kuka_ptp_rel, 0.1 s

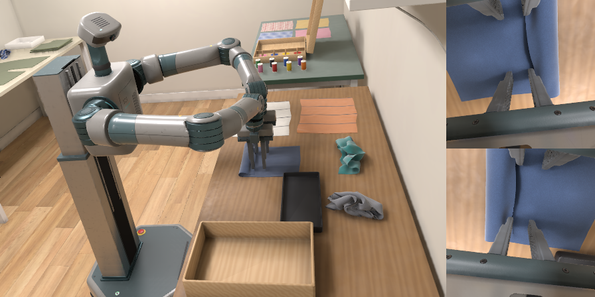R joints 94 23 -102 99 92 -79 -12, 597 -68 21, 0 0 -100, 100 -6 0, 32. L joints 94 20 -103 95 93 -79 -19, 608 50 19, 0 0 -100, -100 6 0, 32. Torso joints 607. Base. Camera 711 -1421 895, -15 85 -50, 99 10 -13

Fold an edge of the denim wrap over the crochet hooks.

R: PTP_REL {A1 0.14, A2 -0.04, A3 0.18, A4 -0.49, A5 0.26, A6 -0.24, A7 -0.47}
L: PTP_REL {A1 0.13, A2 -0.13, A3 0.18, A4 -0.57, A5 0.26, A6 -0.24, A7 -0.46}
